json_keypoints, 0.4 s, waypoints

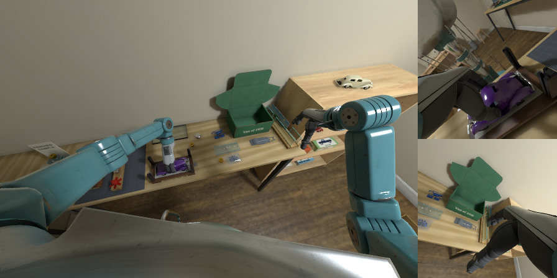R 473 -276 1112, 0 0 -100, 100 0 0, 96, tips 15 -12 123, 21 106 124, 4 106 125. L 394 248 853, -1 0 -100, 92 39 0, 44, tips 15 -13 124, 21 -72 125, 4 -72 125. Base. Head 8 53. Camera 100 10 1512, 60 8 -80, 14 -99 0
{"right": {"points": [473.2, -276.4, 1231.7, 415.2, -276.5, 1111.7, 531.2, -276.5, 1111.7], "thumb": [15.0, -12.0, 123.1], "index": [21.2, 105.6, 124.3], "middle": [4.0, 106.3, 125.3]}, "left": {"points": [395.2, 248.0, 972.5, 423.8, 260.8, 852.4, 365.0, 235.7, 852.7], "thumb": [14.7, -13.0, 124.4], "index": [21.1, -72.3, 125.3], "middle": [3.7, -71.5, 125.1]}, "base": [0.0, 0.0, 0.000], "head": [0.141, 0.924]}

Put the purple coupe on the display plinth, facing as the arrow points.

{"right": {"points": [473.1, -276.5, 1231.7, 415.1, -276.5, 1111.7, 531.1, -276.5, 1111.7]}, "left": {"points": [395.1, 248.0, 972.8, 428.4, 262.8, 852.6, 360.5, 233.8, 853.0], "thumb": [14.6, -6.3, 124.4], "index": [21.2, -80.7, 125.4], "middle": [3.6, -80.1, 125.3]}}
